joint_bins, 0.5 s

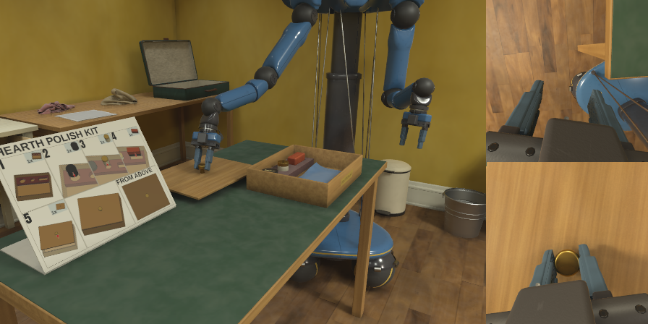R joints 37 41 41 14 -57 -31, 642 -579 811, 46 -9 -88, -19 -98 0, 31. L joints 6 -11 123 8 -104 -43, 386 214 848, 15 -13 -98, -64 -76 0, 60. Torso joints 682. Base. Camera 1916 -272 1245, -94 -12 -31, -12 99 -1

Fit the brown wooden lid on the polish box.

117 105 214 118 69 154 53 128 128 128 128 128 128 162 128 128 128 128
